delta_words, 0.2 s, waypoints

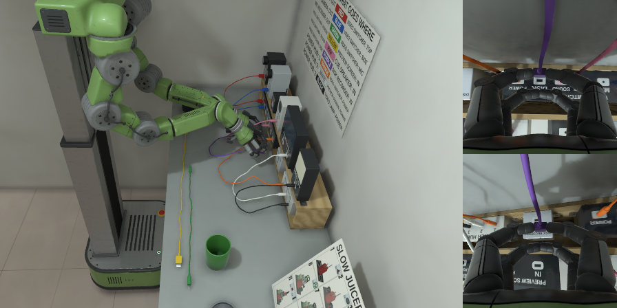R 221 983 1104, 76 64 -10, 13 0 99, 14, tips 19 -14 131, 18 17 130, -18 5 132, -18 -5 131. L 222 1029 1278, 82 57 6, -8 0 100, 14, tips 19 15 131, 18 -16 131, -18 -6 130, -18 6 130. Base. Camera 1070, 6 68 73, 100 -9 0

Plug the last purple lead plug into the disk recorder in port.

R right 0 close 14t500507496i499487493m500486491r500514491 L right 10 up 4 away 1 tipaway 0 close 14t500490495i500514493m500513492r500487492 B500500500
